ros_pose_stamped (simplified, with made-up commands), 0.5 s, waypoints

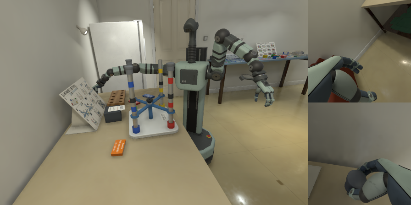R 476 -779 66, 41 4 -91, 10 -100 0, 28, tips 12 18 104, 20 59 105, 5 59 105, -9 36 47. L 398 488 167, -1 0 -100, -77 -64 1, 57, tips 13 -4 104, 20 -74 105, 5 -74 105, -8 -34 55. Base. Camera 1337 332 521, -80 -45 -40, -47 88 -5
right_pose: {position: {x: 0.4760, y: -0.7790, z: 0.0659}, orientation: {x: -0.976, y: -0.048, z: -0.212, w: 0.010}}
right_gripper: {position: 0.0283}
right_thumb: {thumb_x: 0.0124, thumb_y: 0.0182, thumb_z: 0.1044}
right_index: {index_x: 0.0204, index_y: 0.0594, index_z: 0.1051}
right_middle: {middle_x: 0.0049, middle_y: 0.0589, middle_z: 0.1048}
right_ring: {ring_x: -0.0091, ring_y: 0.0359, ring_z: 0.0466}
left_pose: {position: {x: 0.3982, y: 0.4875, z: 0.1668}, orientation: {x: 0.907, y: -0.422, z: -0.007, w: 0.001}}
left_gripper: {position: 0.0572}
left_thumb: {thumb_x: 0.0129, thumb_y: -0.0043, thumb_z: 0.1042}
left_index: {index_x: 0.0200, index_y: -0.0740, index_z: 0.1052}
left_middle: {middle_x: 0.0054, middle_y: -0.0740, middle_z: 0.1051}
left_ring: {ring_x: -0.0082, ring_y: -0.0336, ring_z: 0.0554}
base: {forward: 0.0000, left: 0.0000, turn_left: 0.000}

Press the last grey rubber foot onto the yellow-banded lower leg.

right_pose: {position: {x: 0.4752, y: -0.7794, z: 0.0666}, orientation: {x: -0.976, y: -0.048, z: -0.212, w: 0.009}}
right_gripper: {position: 0.0137}
right_thumb: {thumb_x: 0.0138, thumb_y: 0.0290, thumb_z: 0.1024}
right_index: {index_x: 0.0198, index_y: 0.0544, index_z: 0.1041}
right_middle: {middle_x: 0.0049, middle_y: 0.0539, middle_z: 0.1041}
right_ring: {ring_x: -0.0091, ring_y: 0.0360, ring_z: 0.0465}
left_pose: {position: {x: 0.3968, y: 0.4875, z: 0.1675}, orientation: {x: 0.907, y: -0.422, z: -0.007, w: 0.001}}
left_gripper: {position: 0.0575}
left_thumb: {thumb_x: 0.0130, thumb_y: -0.0051, thumb_z: 0.1037}
left_index: {index_x: 0.0206, index_y: -0.0742, index_z: 0.1055}
left_middle: {middle_x: 0.0055, middle_y: -0.0743, middle_z: 0.1051}
left_ring: {ring_x: -0.0082, ring_y: -0.0336, ring_z: 0.0552}
base: {forward: -0.0726, left: -0.0265, turn_left: 0.002}
